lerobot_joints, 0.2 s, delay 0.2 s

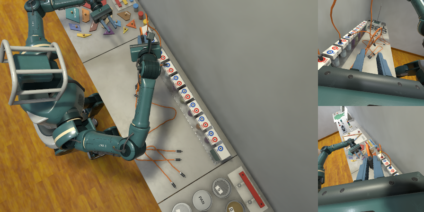R joints 129 39 -86 80 -41 62 -19, 478 -51 570, 29 84 -47, 95 -33 -1, 13. L joints 48 77 -46 99 -23 66 -81, 439 253 271, 13 -97 -21, -99 -13 0, 30. Torso joints 327. Base. Camera 249 -540 1429, 17 23 -96, 88 -48 4
{"right_j1.pos": 128.8, "right_j2.pos": 39.0, "right_j3.pos": -86.0, "right_j4.pos": 80.5, "right_j5.pos": -41.2, "right_j6.pos": 62.5, "right_j7.pos": -19.1, "right_grip.pos": 11, "left_j1.pos": 48.2, "left_j2.pos": 77.2, "left_j3.pos": -46.4, "left_j4.pos": 98.7, "left_j5.pos": -22.9, "left_j6.pos": 66.0, "left_j7.pos": -80.6, "left_grip.pos": 28, "t1.pos": 327.0, "forward.pos": 0.0, "left.pos": 0.0, "turn_left.pos": 0.0}

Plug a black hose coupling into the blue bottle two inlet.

{"right_j1.pos": 129.7, "right_j2.pos": 38.4, "right_j3.pos": -85.5, "right_j4.pos": 79.4, "right_j5.pos": -41.0, "right_j6.pos": 63.4, "right_j7.pos": -18.6, "right_grip.pos": 0, "left_j1.pos": 48.1, "left_j2.pos": 77.2, "left_j3.pos": -46.2, "left_j4.pos": 98.7, "left_j5.pos": -22.4, "left_j6.pos": 65.9, "left_j7.pos": -81.0, "left_grip.pos": 28, "t1.pos": 327.1, "forward.pos": 0.0, "left.pos": 0.0, "turn_left.pos": 0.0}
